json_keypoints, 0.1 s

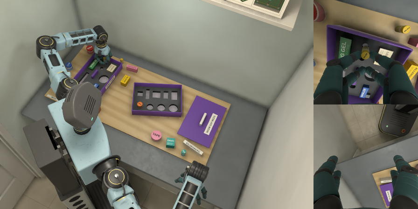R 352 -369 219, 0 0 -100, -25 97 0, 112, tips 19 -66 131, 19 66 131, -19 66 131, -19 -66 131. L 355 552 89, -3 -1 -100, 73 -68 -1, 12, tips 18 13 130, 19 -15 131, -19 -6 128, -19 6 128. Base. Camera -2 -600 1555, 28 43 -86, 87 -50 3
{"right": {"points": [352.6, -368.8, 338.8, 368.6, -432.8, 218.9, 336.2, -305.1, 218.8], "thumb": [18.6, -65.8, 131.2], "index": [18.6, 65.7, 131.2], "middle": [-18.6, 65.7, 131.2], "ring": [-18.6, -65.7, 131.2]}, "left": {"points": [358.2, 552.7, 209.4, 366.2, 540.7, 89.2, 343.0, 562.4, 89.7], "thumb": [18.4, 13.2, 130.4], "index": [18.6, -14.8, 130.7], "middle": [-18.6, -6.2, 128.0], "ring": [-18.6, 6.3, 127.9]}, "base": [0.0, 0.0, 0.000]}

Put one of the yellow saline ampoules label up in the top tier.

{"right": {"points": [352.5, -368.9, 338.9, 368.5, -432.8, 218.9, 336.1, -305.1, 218.9]}, "left": {"points": [357.7, 552.8, 192.5, 361.2, 544.8, 72.4, 346.7, 558.5, 72.8], "thumb": [18.4, 5.6, 127.8], "index": [18.6, -2.0, 125.9], "middle": [-18.6, -1.2, 125.6], "ring": [-18.6, 1.2, 125.7]}, "base": [-0.1, 0.1, 0.000]}
